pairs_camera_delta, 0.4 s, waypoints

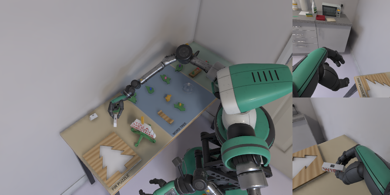R -181 110 1405, -8 99 10, -100 -8 -4, 11, tips 15 33 124, 24 58 125, 7 59 125, -10 40 59, -21 41 54. L 5 354 937, -55 9 83, 63 -60 49, 40, tips 15 -19 124, 24 -74 125, 7 -74 125, -10 -40 66, -21 -39 60. Base. Camera 1235, 0 -63 -78

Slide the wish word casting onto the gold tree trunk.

R: position x=-39 y=-13 z=-90 rotation rx=-5.3 ry=-0.1 rz=+10.4 grip=-11 thumb thumb_x=+2 thumb_y=+21 thumb_z=-7 index index_x=-2 index_y=-10 index_z=-4 middle middle_x=-1 middle_y=-8 middle_z=-3 ring ring_x=+0 ring_y=+1 ring_z=-2 little little_x=+0 little_y=+1 little_z=-2 | L: position x=+0 y=+1 z=+0 grip=-1 thumb thumb_x=+0 thumb_y=+0 thumb_z=+0 index index_x=+0 index_y=+0 index_z=+0 middle middle_x=+0 middle_y=+0 middle_z=+0 ring ring_x=+0 ring_y=+0 ring_z=+0 little little_x=+0 little_y=+0 little_z=+0 | base forward=+0 left=+0 turn_left=+0.0
